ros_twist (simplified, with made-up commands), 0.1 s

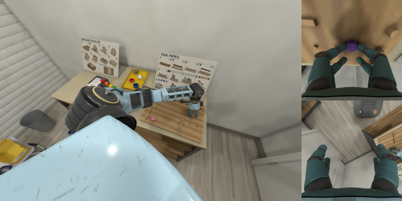R 365 -263 406, 0 0 -100, 0 100 0, 112, tips 19 -66 131, 19 66 131, -19 66 131, -19 -66 131. L 567 162 29, 14 -21 -97, 84 55 0, 23, tips 18 19 131, 19 -20 131, -19 -19 131, -19 20 131. Base. Head 52 53. Camera 99 58 659, 37 48 -80, 79 -61 0

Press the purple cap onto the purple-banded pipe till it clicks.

right_twist: {linear: {x: 0.000, y: 0.000, z: 0.000}, angular: {x: 0.00, y: 0.00, z: 0.00}}
right_gripper: {position: 0.112}
right_thumb: {thumb_x: 0.000, thumb_y: 0.000, thumb_z: 0.000}
right_index: {index_x: 0.000, index_y: 0.000, index_z: 0.000}
right_middle: {middle_x: 0.000, middle_y: 0.000, middle_z: 0.000}
right_ring: {ring_x: 0.000, ring_y: 0.000, ring_z: 0.000}
left_twist: {linear: {x: -0.004, y: -0.005, z: 0.005}, angular: {x: 0.00, y: 0.00, z: 0.00}}
left_gripper: {position: 0.006}
left_thumb: {thumb_x: 0.000, thumb_y: 0.011, thumb_z: -0.004}
left_index: {index_x: 0.000, index_y: 0.000, index_z: 0.000}
left_middle: {middle_x: 0.000, middle_y: 0.000, middle_z: 0.000}
left_ring: {ring_x: 0.000, ring_y: 0.000, ring_z: 0.000}
cmd_vel: {linear: {x: 0.000, y: 0.000}, angular: {z: 0.00}}
head: {pan: 0.00, tilt: 0.00}
